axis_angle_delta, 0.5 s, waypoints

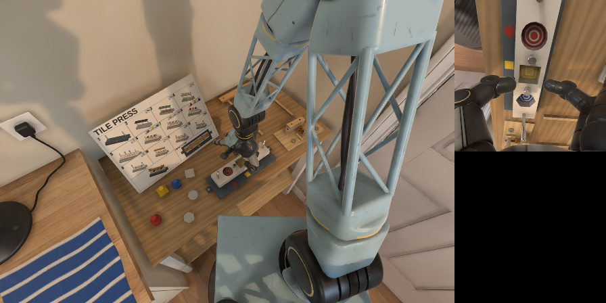R 439 160 883, 2 0 -100, 74 67 2, 42, tips 0 -34 157, 30 124 158, 0 31 160, -30 122 160. Base. Head 1 59. Camera 8 205 1646, 52 1 -85, 2 -100 0

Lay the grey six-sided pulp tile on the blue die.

position: -7.1 6.5 5.8; rotation: 0.01 0.01 1.00 42.2; gripper: 4.3; thumb: 0.0 0.0 0.0; index: 0.0 0.1 -0.1; middle: 0.0 0.0 0.0; ring: 0.0 0.4 -0.4
